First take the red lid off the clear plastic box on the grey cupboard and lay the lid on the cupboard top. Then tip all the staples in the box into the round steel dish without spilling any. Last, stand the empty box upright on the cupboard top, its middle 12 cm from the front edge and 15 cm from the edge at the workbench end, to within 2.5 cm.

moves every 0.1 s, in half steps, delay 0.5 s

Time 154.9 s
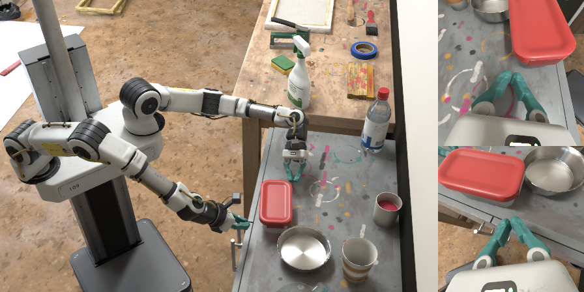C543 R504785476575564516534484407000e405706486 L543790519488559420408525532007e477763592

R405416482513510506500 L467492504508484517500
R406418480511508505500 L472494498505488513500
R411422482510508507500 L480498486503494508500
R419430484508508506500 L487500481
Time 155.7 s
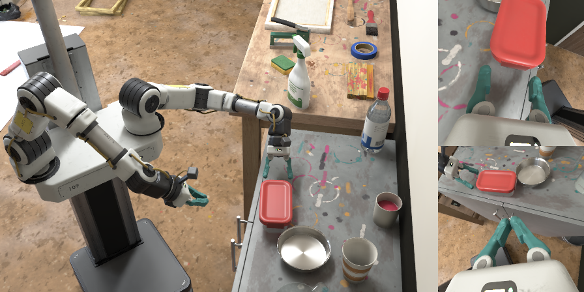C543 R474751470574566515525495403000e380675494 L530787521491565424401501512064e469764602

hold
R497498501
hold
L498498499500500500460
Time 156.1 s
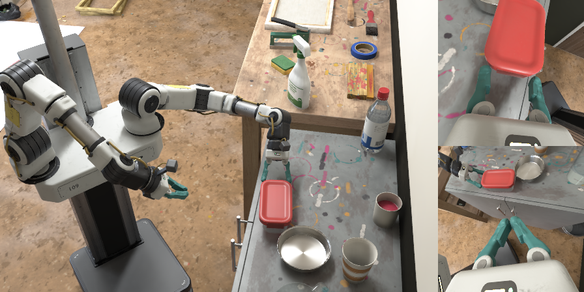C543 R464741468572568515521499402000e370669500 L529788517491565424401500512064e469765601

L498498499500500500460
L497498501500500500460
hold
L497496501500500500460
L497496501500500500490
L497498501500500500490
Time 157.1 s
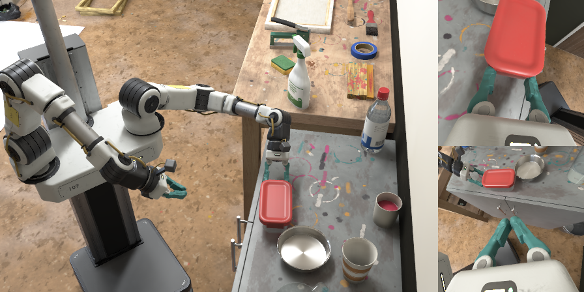C543 R463741468572568516521500402000e369669500 L529788517491565425401500512048e470765600

hold
L497482501
L498466499
L501448498501498498500
L505442498500496500500
L511456496500494500500
L517476497498492499500
hold
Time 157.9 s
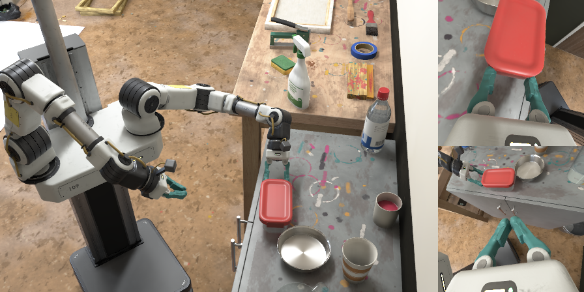C543 R463741468572568516521500402000e369669500 L529787517491565425401500512048e470764601

L504498500500496500500
L497498501
hold
hold
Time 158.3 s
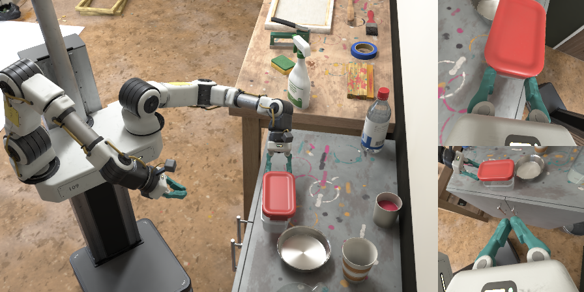C543 R463741468572568516521500402000e369669500 L532778516493565425400500508048e473759601

L512498499500494500500
L529498494501486498500e510500487
L553498490503476499500
L570500487503468499500
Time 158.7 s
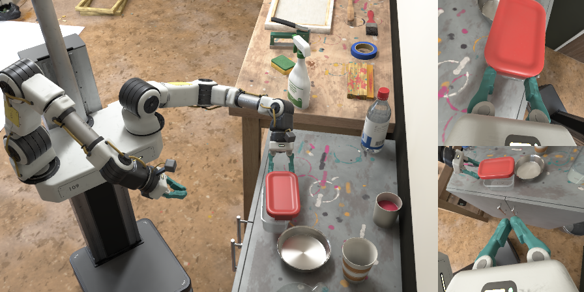C543 R463741468572568516521500402000e369669500 L532778516495565425400500507048e473759601

L584500486503462499500
L586502485503460499500
L586510485504458500500
L582526486505460498500
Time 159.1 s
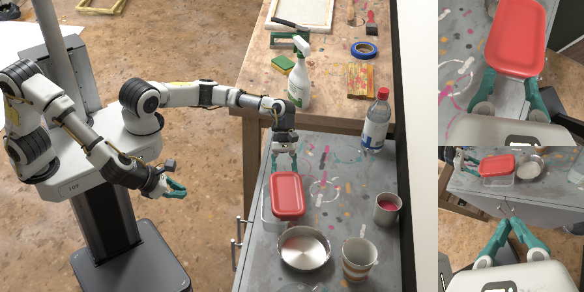C543 R463741468572568516521500402000e369669500 L536778515499566425400500501048e474759600

L560554491504472497500
L530578497501484498500
L509580500
L499564502
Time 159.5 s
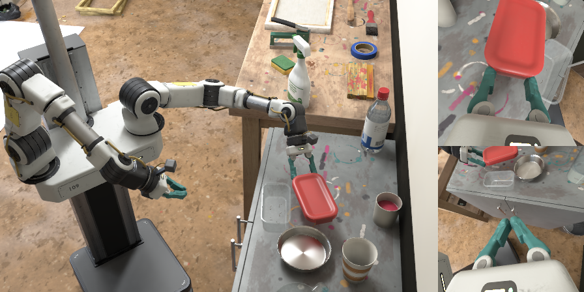C543 R463741468572568516521500402000e369669500 L552779512516568428403499478048e479756595

L497542501
L497528501
L497514501
hold
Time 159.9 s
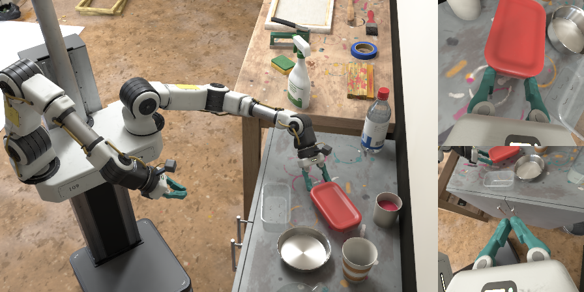C543 R463741468572568516521500402000e369669500 L563790510527569433408500462048e482756588

hold
hold
L497498501500500500514
hold
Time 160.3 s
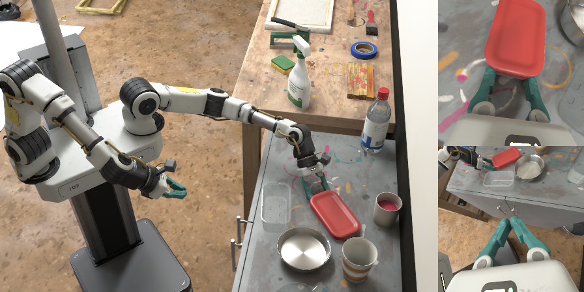C543 R463741468572568516521500402000e369669500 L563798510528569433408500461048e481760586

hold
hold
hold
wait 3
L497480501500500500469
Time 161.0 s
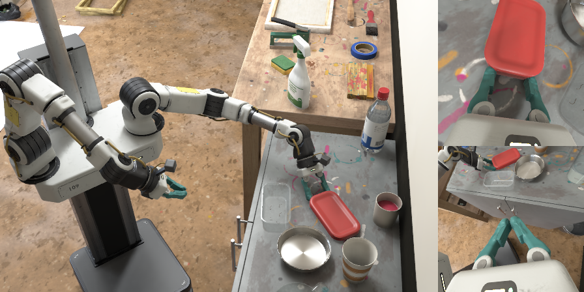C543 R463741468572568516521500402000e369669500 L563799510528569433408500461050e481760586

L497460501
L497430501e507478508
L494410499500498500500e507472512
L482410500498486499500
L471426502497472501500
L456454504494458504500
